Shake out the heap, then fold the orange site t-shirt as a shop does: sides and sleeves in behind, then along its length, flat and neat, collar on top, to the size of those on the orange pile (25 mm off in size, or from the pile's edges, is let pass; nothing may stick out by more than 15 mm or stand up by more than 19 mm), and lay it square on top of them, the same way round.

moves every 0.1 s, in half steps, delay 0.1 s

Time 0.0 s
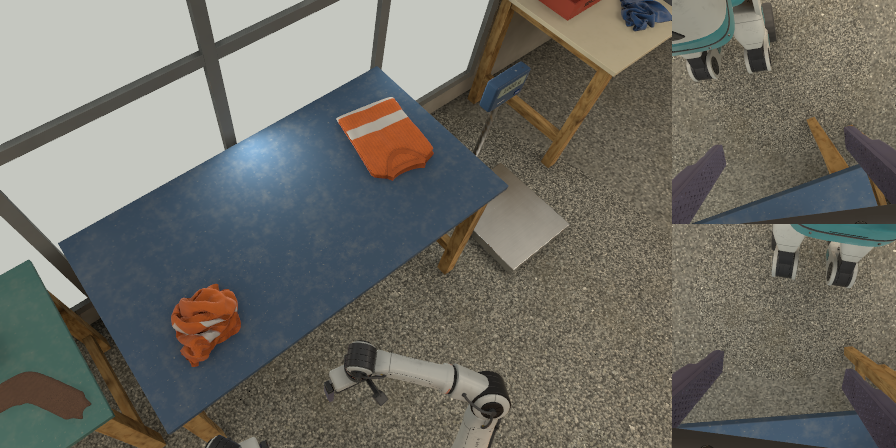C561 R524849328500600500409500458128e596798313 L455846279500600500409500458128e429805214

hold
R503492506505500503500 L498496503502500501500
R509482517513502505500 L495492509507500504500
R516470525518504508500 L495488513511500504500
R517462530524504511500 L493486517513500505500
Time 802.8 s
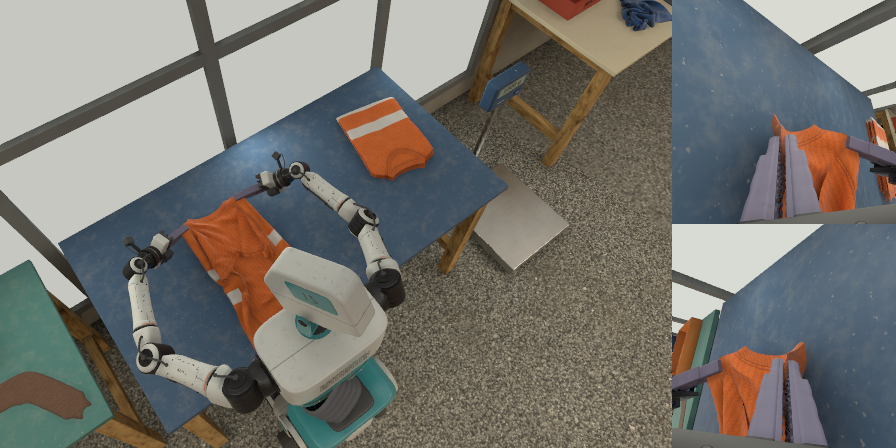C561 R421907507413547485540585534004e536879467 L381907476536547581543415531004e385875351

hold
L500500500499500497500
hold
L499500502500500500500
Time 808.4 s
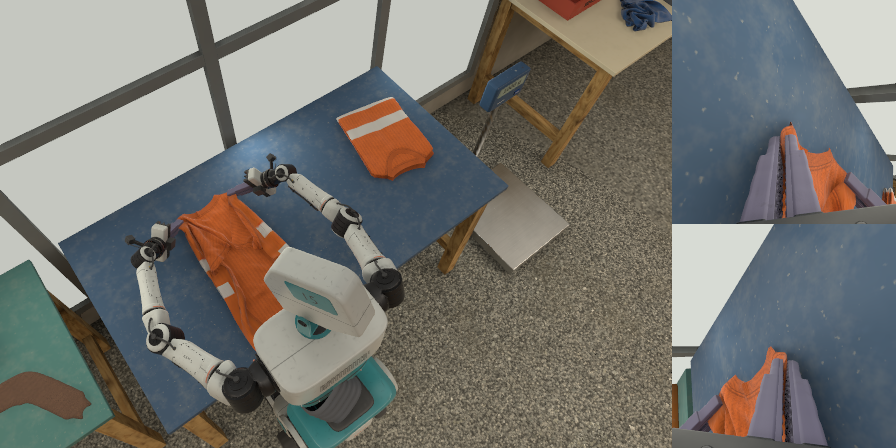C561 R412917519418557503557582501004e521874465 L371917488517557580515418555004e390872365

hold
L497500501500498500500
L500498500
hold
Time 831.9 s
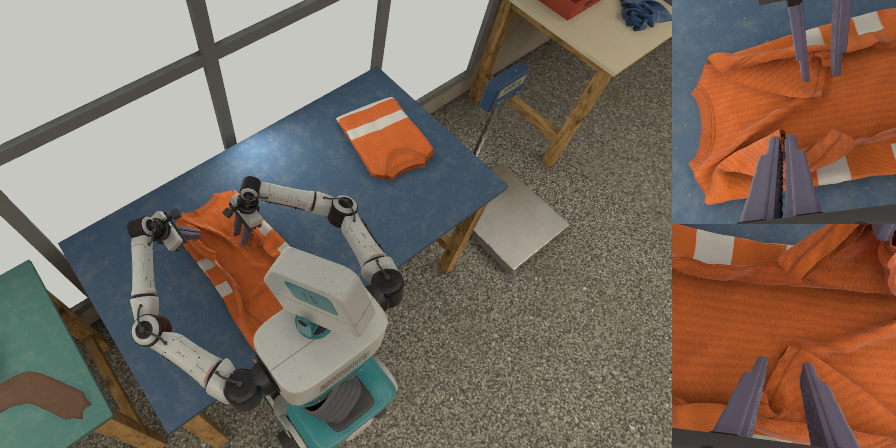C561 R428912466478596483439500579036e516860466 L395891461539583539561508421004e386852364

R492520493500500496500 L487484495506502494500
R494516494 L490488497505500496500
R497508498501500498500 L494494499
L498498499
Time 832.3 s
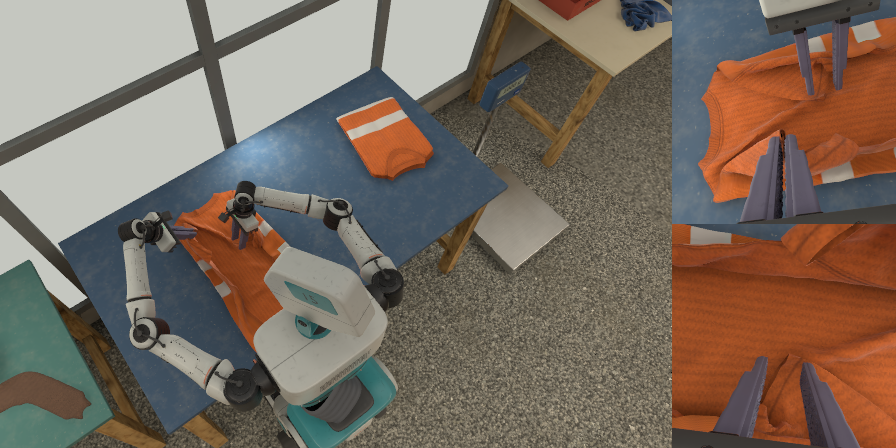C561 R426915465480597483439502579036e513860465 L393889461542581542561509421004e385852362

hold
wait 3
R500504500
R500508500
R500510500
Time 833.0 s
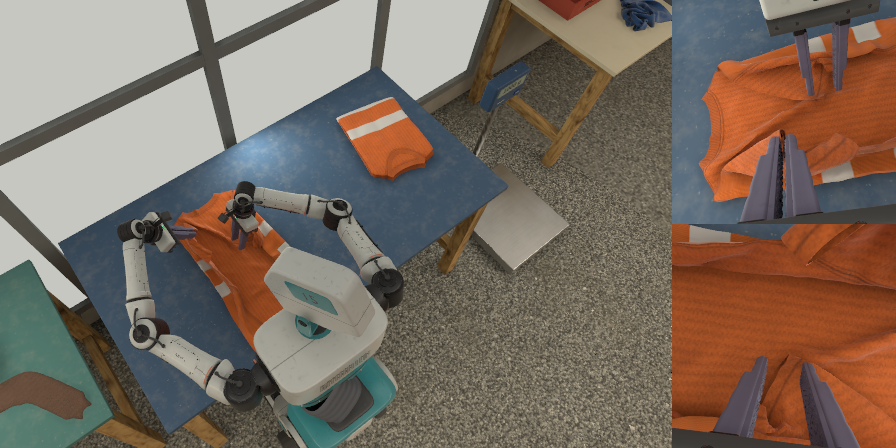C561 R426916465480597483439501579036e513861465 L393889461542581541561508421004e385852362

R500508500
R500508500
R500508500
R500508500
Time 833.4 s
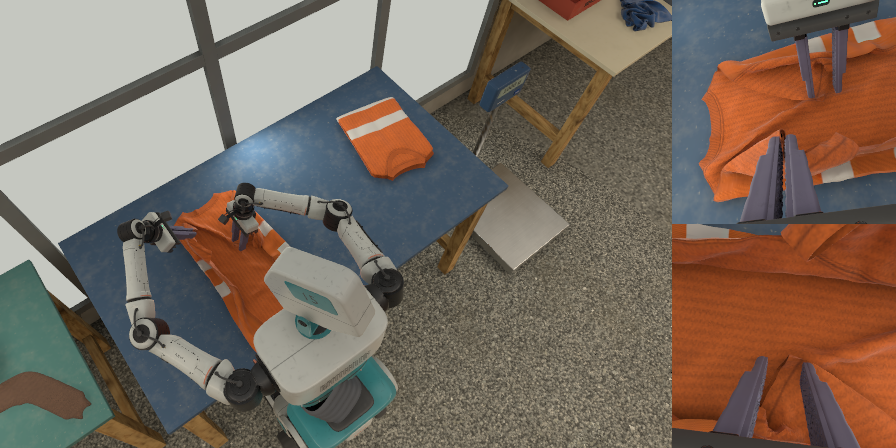C561 R426917465480597483439501579036e513862464 L393889461542581541561508421004e385852362

R500508500
R500508500
R500508500
R500508500
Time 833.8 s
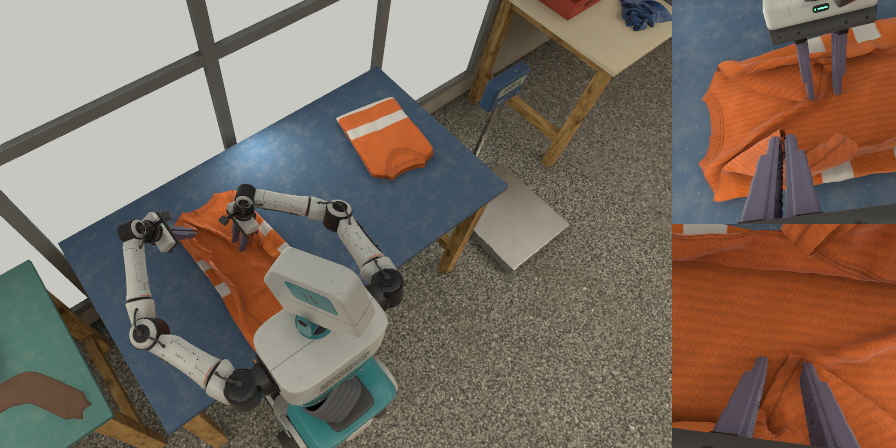C561 R426919465480597483439501579036e513862464 L393889461542581541561508421004e385852362

R500508500
R500508500
R500508500
R500508500
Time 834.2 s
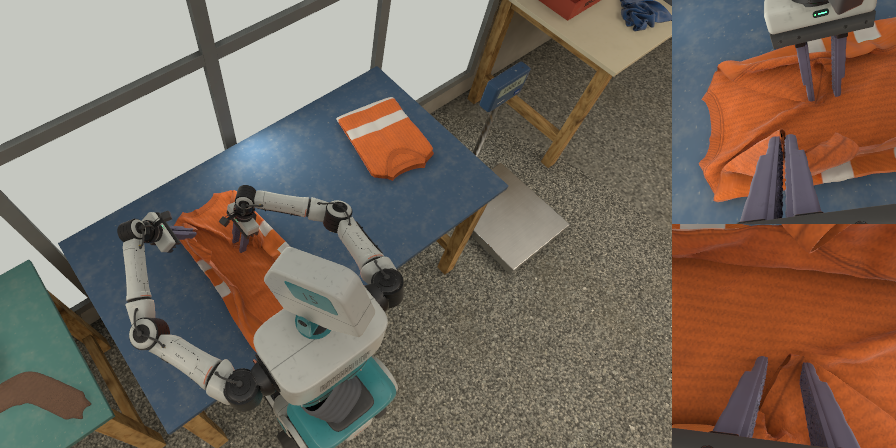C561 R426921465480597483439501579036e513863464 L393889461542581541561508421004e385852362

R500508500
hold
R500500500500500500503
R500500500498500499503
R500502500
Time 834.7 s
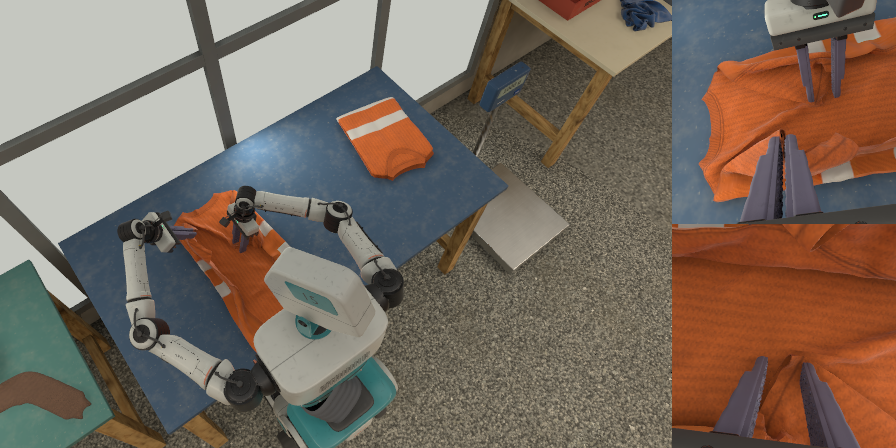C561 R426921465480597484439501579036e513863464 L393889461542581541561508421004e385852362

R500502500500500500500
hold
hold
R500502500500500500496
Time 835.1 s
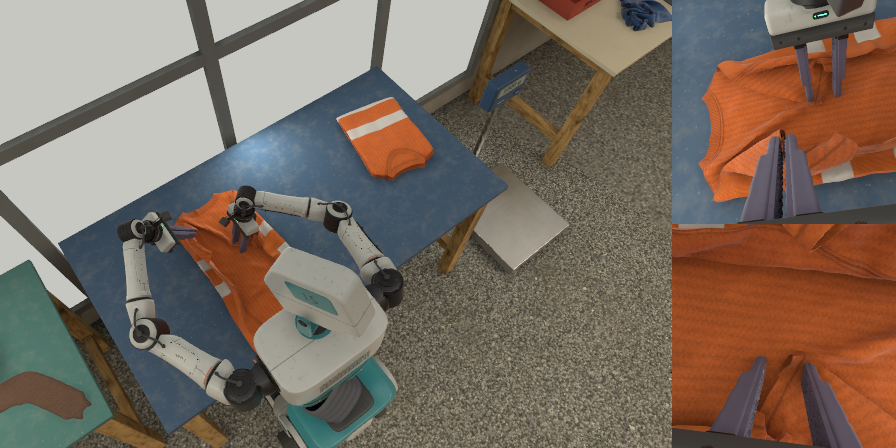C561 R426921465480597483439501579038e513863464 L393889461542581541561508421004e385852362

R500502500498500499500
hold
hold
R501502498500500500497
R500502500
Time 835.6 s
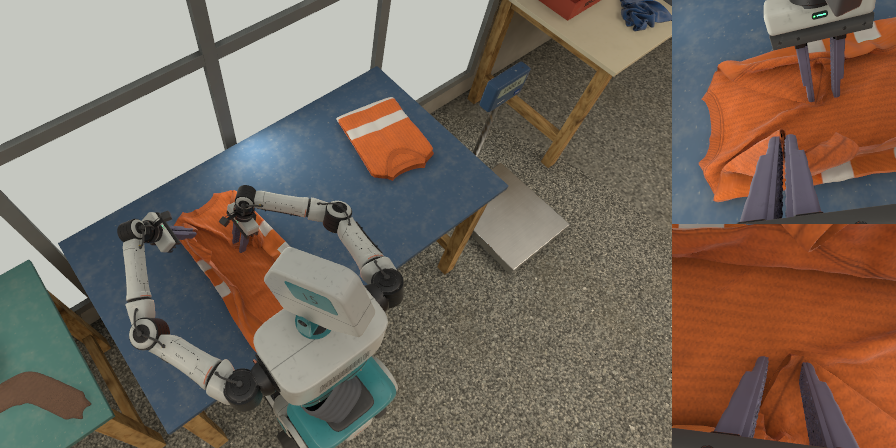C561 R426921465480597483439501579032e513863464 L393889461542581541561508421004e385852362

R499502502500500500496
R499502502
R498502503498500499496
R498502503
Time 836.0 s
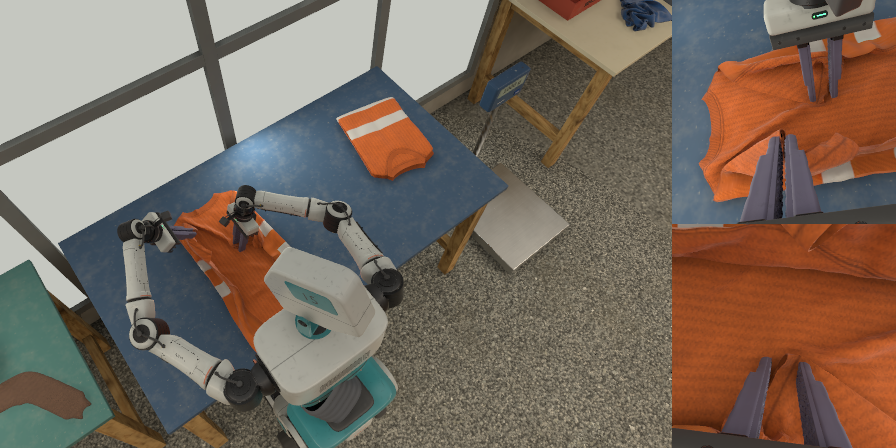C561 R426921466480597483439501579024e513863464 L393889461542581541561508421004e385852362

R498502503500500500497
R497502505
R498502503500500500496
R498502503
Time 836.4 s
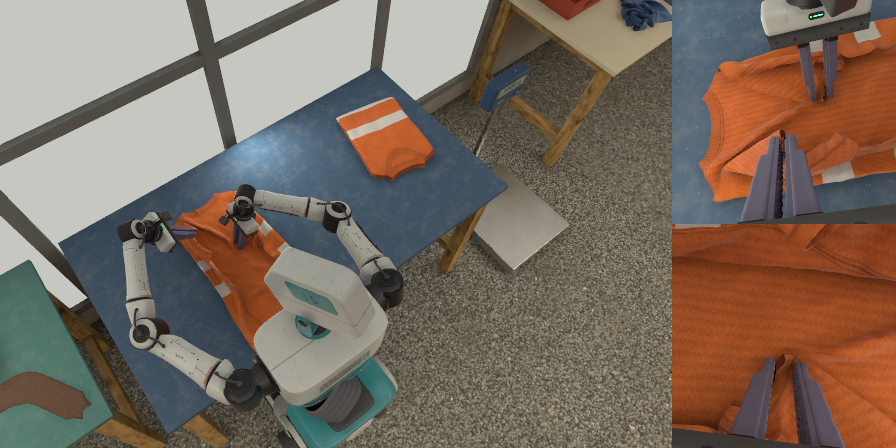C561 R426921466480596483439501579016e512863464 L393889461542581541561508421004e385852362

R498502503500500500496
R498502503
R498502503501500498487
R497502505
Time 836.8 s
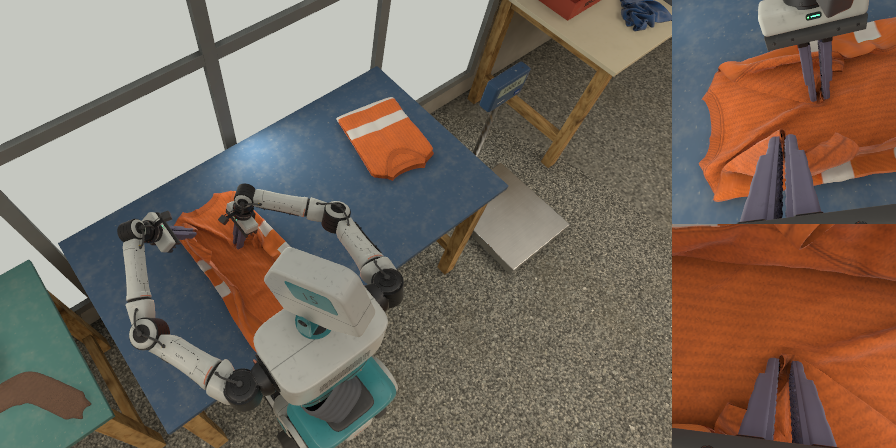C561 R425921467480596483439501579004e512863463 L393889461542581541561508421004e385852362

R496502503
R495502504
R493502508
hold
